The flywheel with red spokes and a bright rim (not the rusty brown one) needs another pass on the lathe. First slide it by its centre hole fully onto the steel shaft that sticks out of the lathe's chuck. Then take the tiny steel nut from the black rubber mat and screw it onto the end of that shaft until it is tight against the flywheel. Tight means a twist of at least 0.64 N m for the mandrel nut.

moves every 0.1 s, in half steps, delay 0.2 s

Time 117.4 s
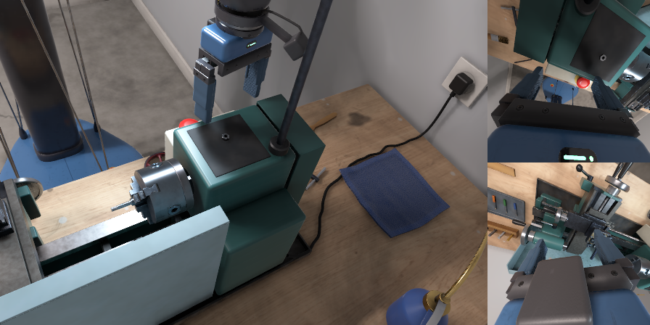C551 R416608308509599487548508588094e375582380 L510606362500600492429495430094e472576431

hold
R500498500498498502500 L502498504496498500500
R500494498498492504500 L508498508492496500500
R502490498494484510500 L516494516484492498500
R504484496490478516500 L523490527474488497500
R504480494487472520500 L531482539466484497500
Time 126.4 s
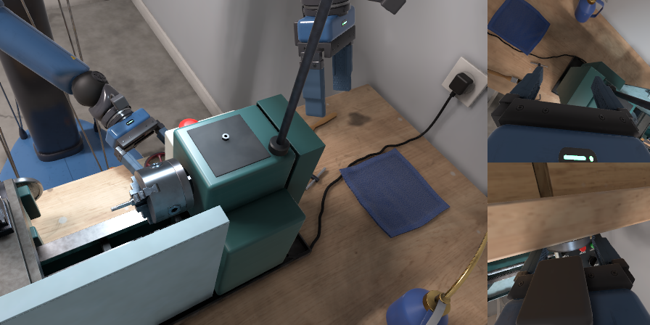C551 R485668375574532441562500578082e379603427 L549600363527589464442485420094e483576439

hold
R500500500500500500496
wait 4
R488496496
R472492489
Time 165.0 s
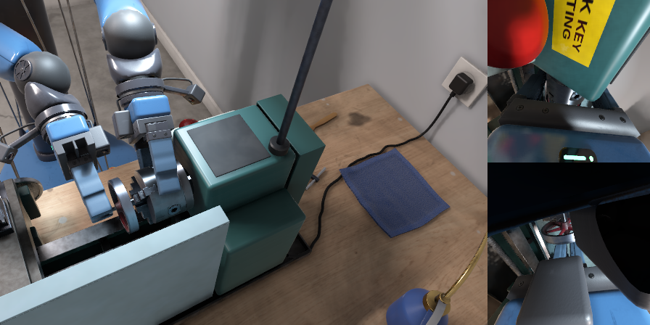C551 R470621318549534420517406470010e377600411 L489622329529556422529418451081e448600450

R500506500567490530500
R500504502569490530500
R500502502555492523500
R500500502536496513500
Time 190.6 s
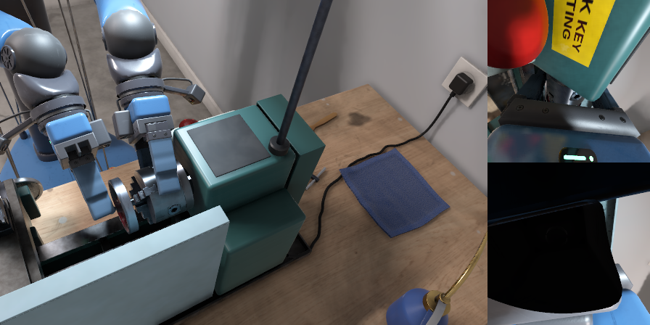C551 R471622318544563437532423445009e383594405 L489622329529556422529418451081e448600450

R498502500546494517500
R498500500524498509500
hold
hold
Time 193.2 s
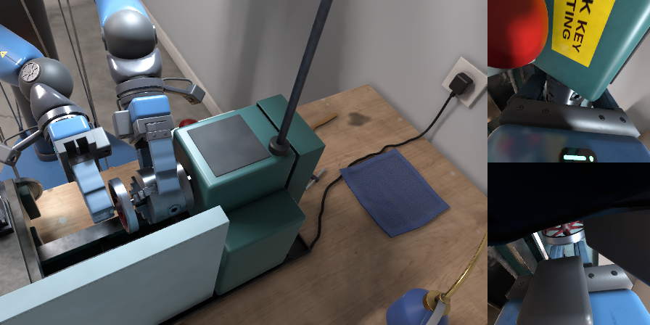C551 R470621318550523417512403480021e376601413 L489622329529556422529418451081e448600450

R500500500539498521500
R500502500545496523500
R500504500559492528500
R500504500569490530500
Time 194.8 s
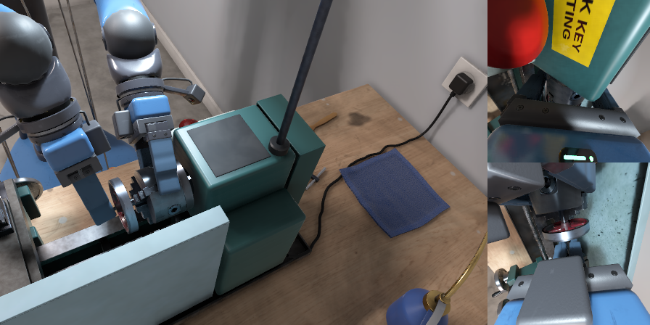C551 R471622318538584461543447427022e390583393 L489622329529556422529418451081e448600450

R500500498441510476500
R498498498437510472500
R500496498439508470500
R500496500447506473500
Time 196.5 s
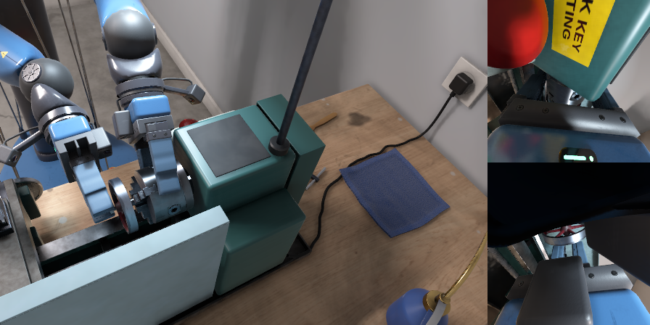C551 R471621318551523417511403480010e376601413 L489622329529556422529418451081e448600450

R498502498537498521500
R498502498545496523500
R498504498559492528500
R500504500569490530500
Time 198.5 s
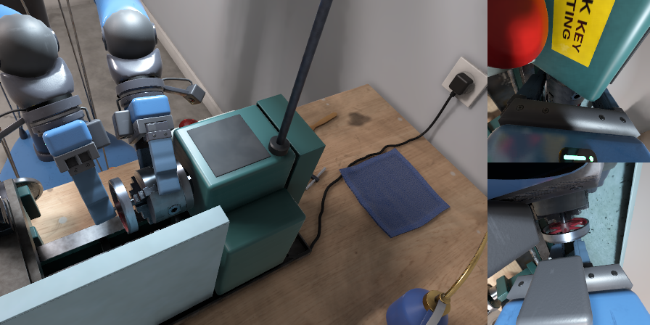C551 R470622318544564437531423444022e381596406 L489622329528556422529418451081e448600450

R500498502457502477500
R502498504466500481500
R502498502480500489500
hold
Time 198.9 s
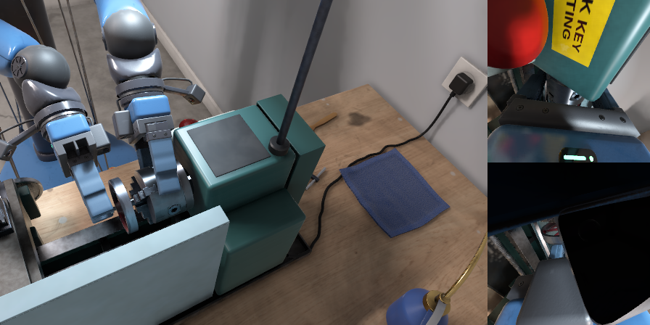C551 R470621318550527418514404476022e376601413 L489622329529556422529418451081e448600450

R500500500
hold
R498500500500500500478
hold
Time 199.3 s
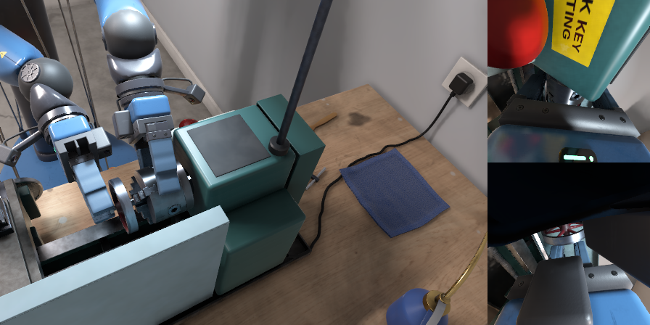C551 R471621318551521417511402482022e376601413 L489622329529556422529418451081e448600450

hold
R500500500506500504500
R500500500516500508500
R500500498528500515500
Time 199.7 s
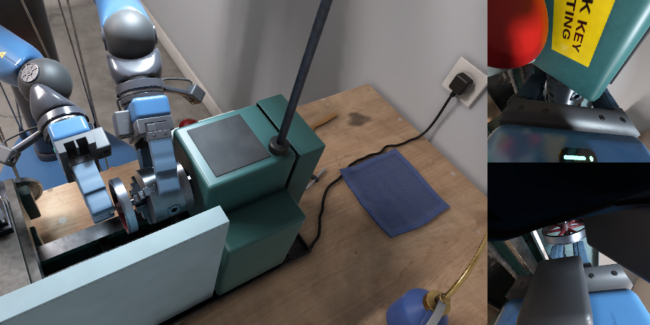C551 R471621318551522417511402481011e376601413 L489622329529556422529418451081e448600450

R500502498537498521500
R500502500543496523500
R500504498557494527500
R500506500569490530500
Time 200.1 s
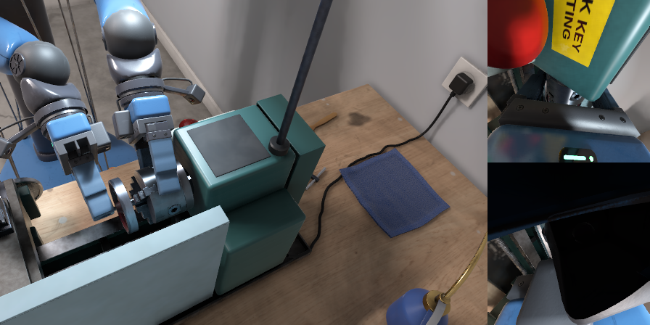C551 R471622318548546425523411460010e380598409 L489622329529556422529418451081e448600450

R500504502563490526500
R500502502550494519500
R500500502528496511500
hold
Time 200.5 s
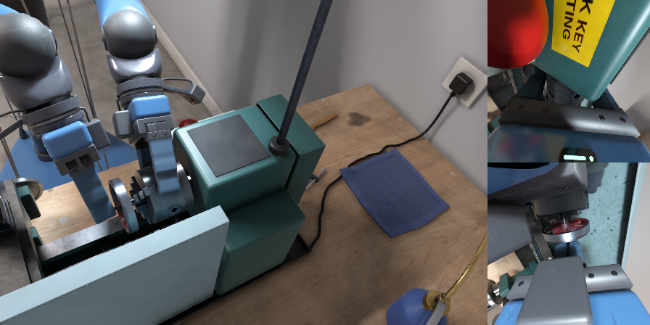C551 R471622318539582459542444428009e390584394 L489622329529556422529418451081e448600450

hold
hold
hold
R500498500502500500513
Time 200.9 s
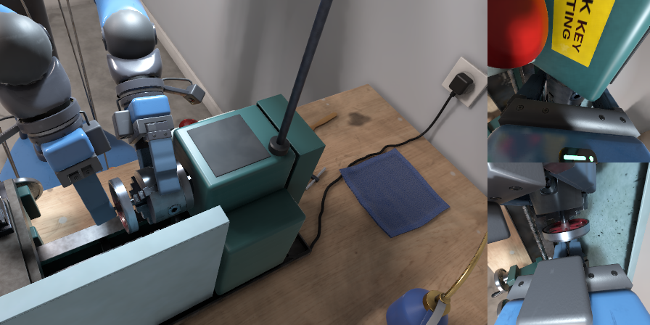C551 R471622319537586465544451425009e391582393 L489622329529556422529418451081e448600450

R500498500500500500500
R500498500490502496500
R500498500478502491500
R500500498460506485500
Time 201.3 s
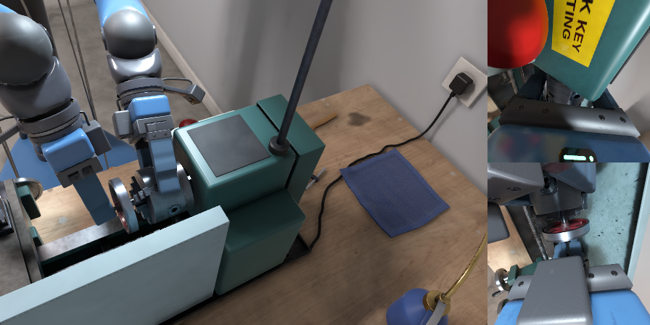C551 R471622319537586465544450425010e390583394 L489622329529556422529418451081e448600450

R500498498443510477500
R498498498437510472500
R498496498439508470500
R500494500445506473500
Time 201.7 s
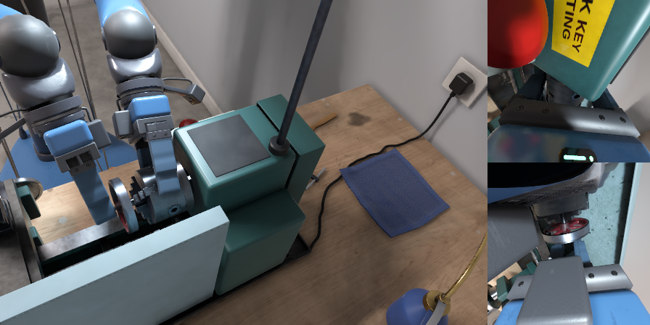C551 R471622318544564437532423444022e381596406 L489622329529556422529418451081e448600450

R502496502457502477500
R502498502466500481500
R500500502480500489500
hold
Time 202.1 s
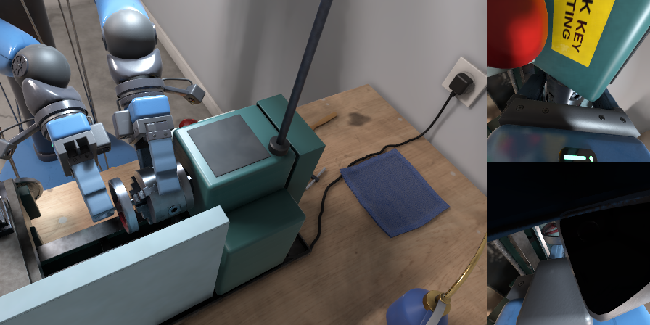C551 R471621318550527418514404476022e376601413 L489622329529556422529418451081e448600450

hold
R500500498500502500478
R500502498502502500500
R500500498508500504500
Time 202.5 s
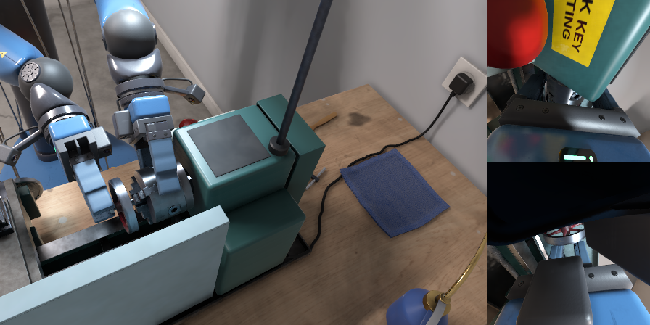C551 R471621318551521417511402482022e376601413 L489622329529556422529418451081e448600450

R498498498516498508500
R498500498530498515500
R500502500539498521500
R500502500545496525500
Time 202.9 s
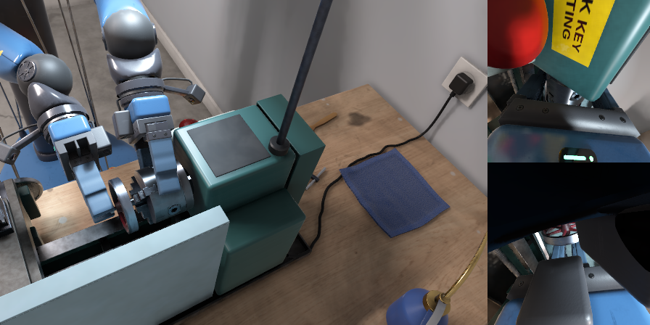C551 R471621318550531419515405473010e377600412 L489622329529556422529418451081e448600450

R500504500559492530500
R500504502569490530500
R500504502563490526500
R500502502548494519500
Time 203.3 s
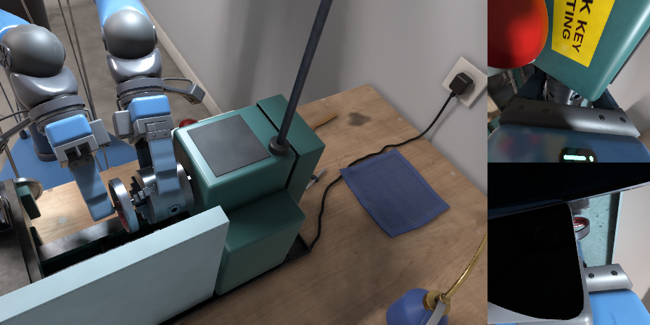C551 R471622318544569442534427440010e386590401 L489622329529556422529418451081e448600450

R500500502524498509500
hold
R500498500500500500500
hold
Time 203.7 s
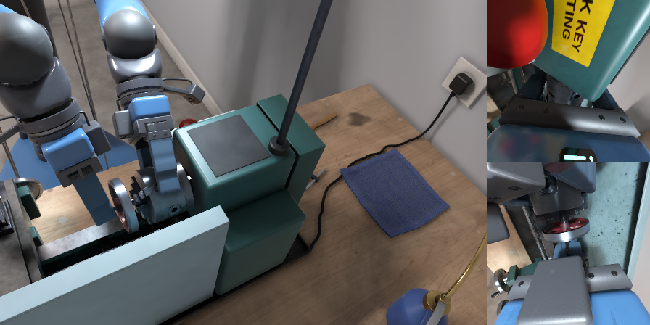C551 R471622319537586466544451424009e391582392 L489622329529556422529418451081e448600450

R500500500500500500513
hold
R500498500498500498500
R500498500490500496500
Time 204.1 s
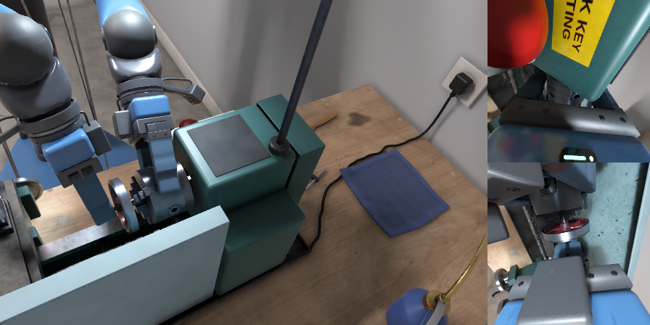C551 R471622319536587466544451424009e391582392 L489622329529556422529418451081e448600450

R500500500478502491500
R500500498458506485500
R500498498443510477500
R500498498439510472500
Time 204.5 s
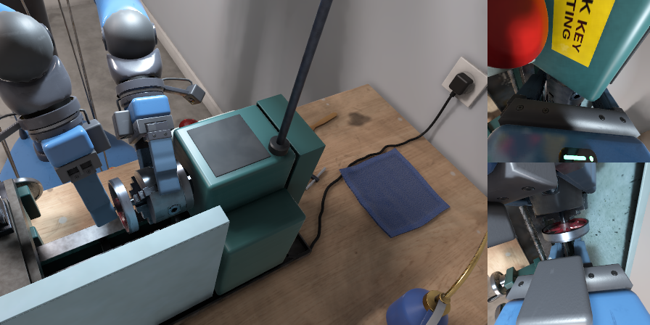C551 R471622318540579455540440431022e387589399 L489622329529556422529418451081e448600450

R500496498441508470500
R500494500447506473500
R500496500457504479500
R500498502466502481500
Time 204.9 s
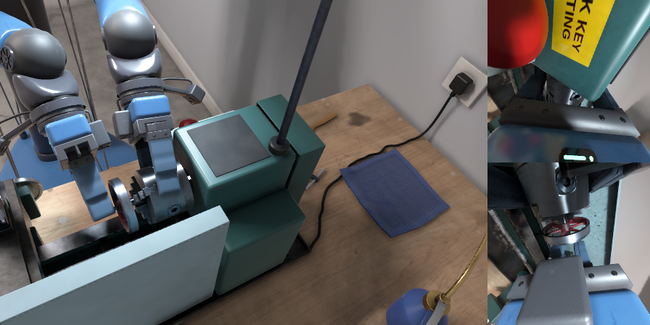C551 R470622318548543424521410462022e378599411 L489622329529556422529418451081e448600450

R500500502480500487500
hold
R500498500498500500500
hold
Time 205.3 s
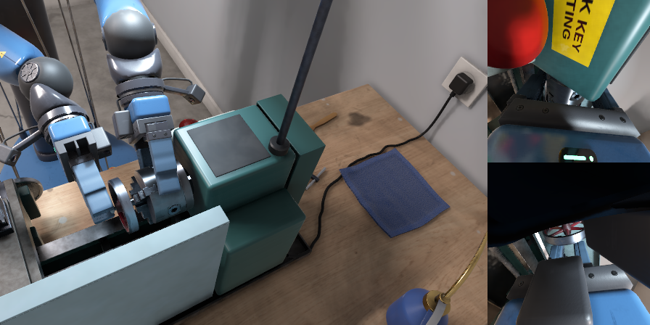C551 R471621318551521417510402482022e376601413 L489622329529556422529418451081e448600450

R500500500500500500478
hold
hold
R500498498506500504500
R498500498516500508500
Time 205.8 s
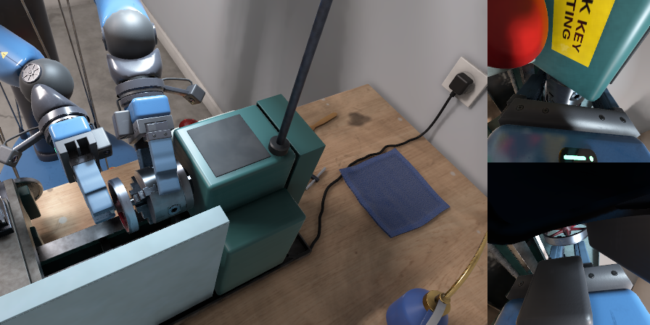C551 R471621318551521417510402482012e376601413 L489622329529556422529418451081e448600450

R498500498528500515500
R498502498537498521500
R498502498543496523500
R500504498557494527500
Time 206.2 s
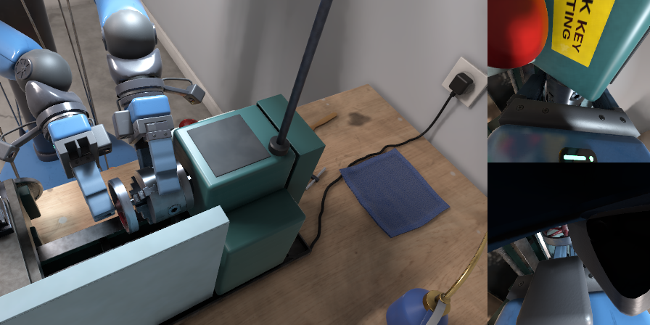C551 R471621318549537421518407467009e378599411 L489622329529556422529418451081e448600450

R500506500569490532500
R500504500563490528500
R500502500550492519500
R500500500530496511500
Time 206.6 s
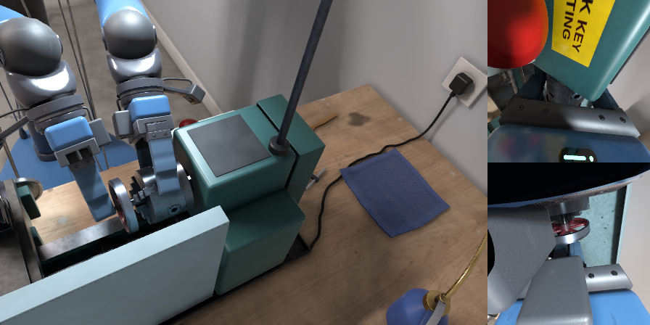C551 R471622318541576450538436434009e388587397 L489622329529556422529418451081e448600450

R498500500
hold
hold
R500500500500500500513
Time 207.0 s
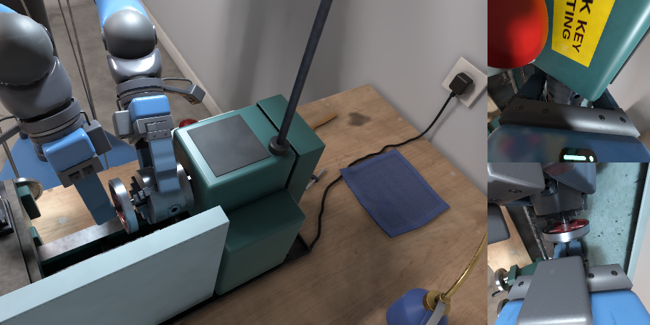C551 R471622319537587466544452424009e391582392 L489622329529556422529418451081e448600450

R500500500498500500500
R500498500490502496500
R500498500480502491500
R500500498460506485500
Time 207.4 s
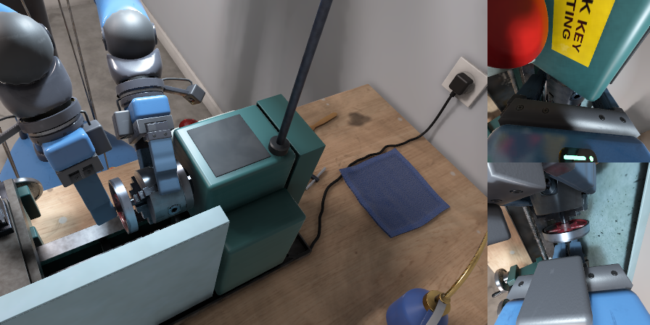C551 R471622319537586464544450425022e390583394 L489622329529556422529418451081e448600450

R500498496443510477500
R500498498439510472500
R500496500441508472500
R500494500445506473500
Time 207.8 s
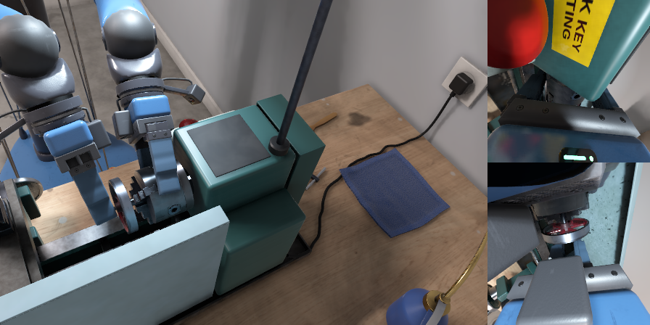C551 R471622318544564437532423444022e382596406 L489622329529556422529418451081e448600450

R500496500457504477500
R502498502466502481500
R502500502478500487500
hold
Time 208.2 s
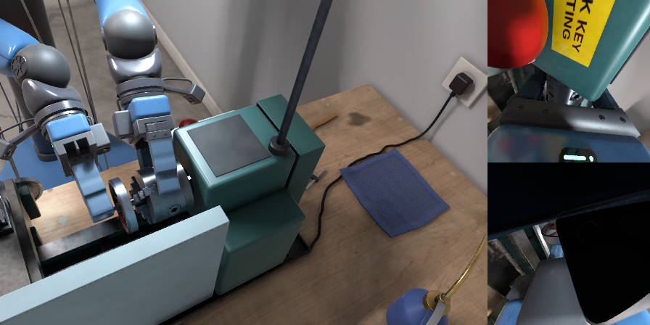C551 R471621318550528418514404475022e376600413 L489622329529556422529418451081e448600450

hold
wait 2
R500498500500500500478
hold
R498500500508500504500
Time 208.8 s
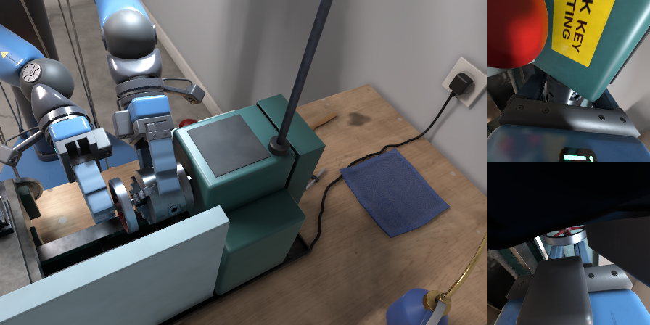C551 R471621318551521417510402482022e376601413 L489622329529556422529418451081e448600450

R498500500518500510500
R498500498530498517500
R500502498537496521500
R500502500545496525500
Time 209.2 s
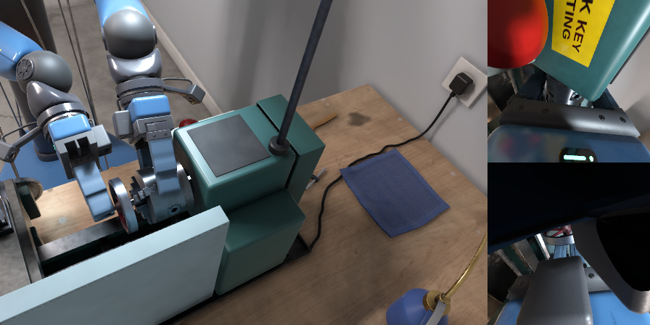C551 R471621318549535421517406469010e377600412 L489622329529556422529418451081e448600450

R500504500561494530500
R500504500569490530500
R500502502561490524500
R500502502546494517500
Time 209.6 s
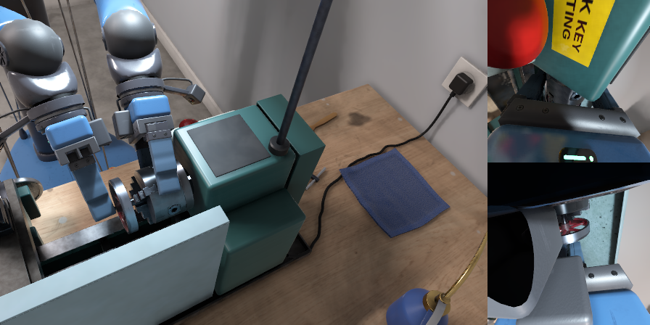C551 R471622318542574447537433436009e386590400 L489622329529556422529418451081e448600450

R500500500524498509500
R500498500
R500498500500500500500
hold
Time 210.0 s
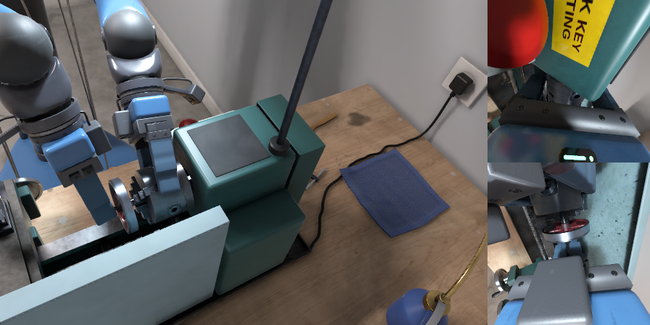C551 R471622319537586466544451424009e391582392 L489622329529556422529418451081e448600450

R500498500500500500513
hold
R500498500498500498500
R500498500490500496500
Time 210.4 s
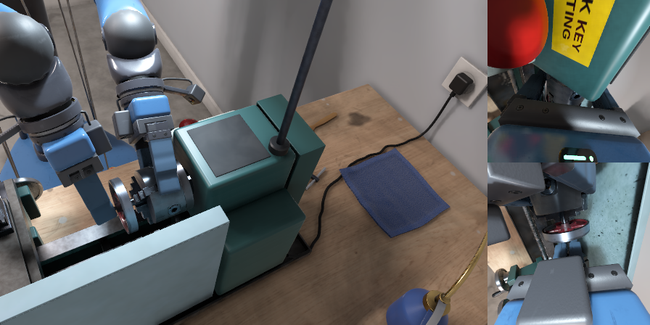C551 R471622319536587466544452424009e391581392 L489622329529556422529418451081e448600450

R500500500478502491500
R500502498458506483500
R500500498441510476500
R498496498437510472500
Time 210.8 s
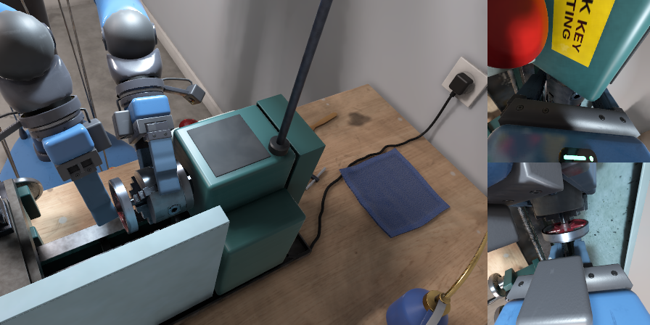C551 R471622318542576450538436434022e387589399 L489622329529556422529418451081e448600450

R498494498439508470500
R500496500447506473500
R500498502459504477500
R502498502468502481500
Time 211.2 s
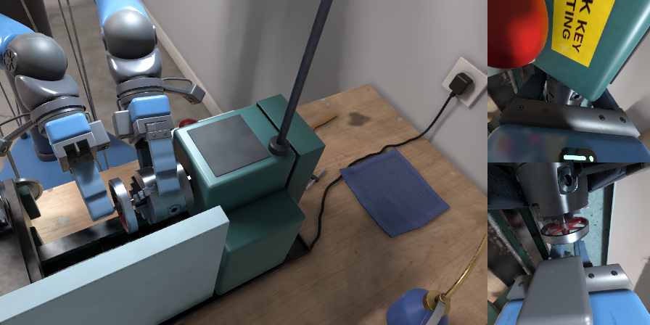C551 R470621318549538421519407467022e377600411 L489622329529556422529418451081e448600450

R502500502480500489500
hold
hold
hold
